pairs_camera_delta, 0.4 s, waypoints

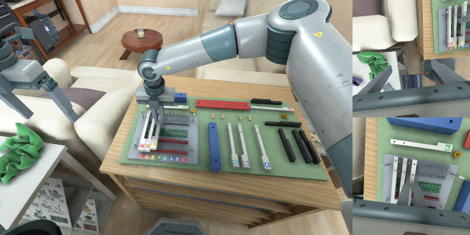R -70 15 660, 0 64 77, 100 6 -5, 12. L -365 -6 460, 0 64 77, 100 7 -6, 128. Base. Camera 587, 0 -64 -77

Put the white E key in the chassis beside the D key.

R: position x=+0 y=+11 z=+14 rotation rx=+0.0 ry=+0.3 rz=+0.3 grip=-3 | L: position x=+0 y=+0 z=+0 rotation rx=+0.1 ry=+0.0 rz=+0.0 | base forward=+0 left=+0 turn_left=+0.0
